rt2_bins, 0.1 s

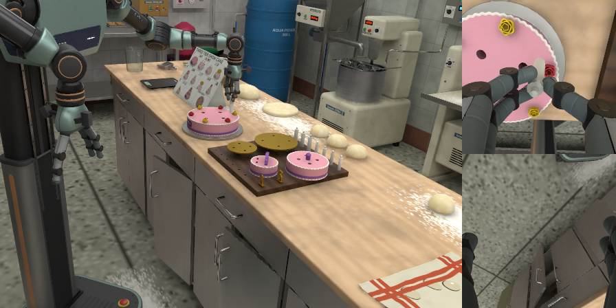R 353 -364 267, 0 0 -100, 0 100 0, 126, tips 0 -75 146, 12 74 147, -12 74 147. L 423 604 171, -2 4 -100, 69 -72 -4, 4, tips 0 11 144, 12 -10 146, -12 -10 147. Base. Camera 946 -1127 727, -26 87 -41, 95 31 6

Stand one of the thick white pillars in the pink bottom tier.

0 129 128 128 128 128 128 0 128 128 128 128 128 128 128 128 128 129 128 128 128 128 128 255 128 128 128 128 128 128 128 128 128 124 123 131
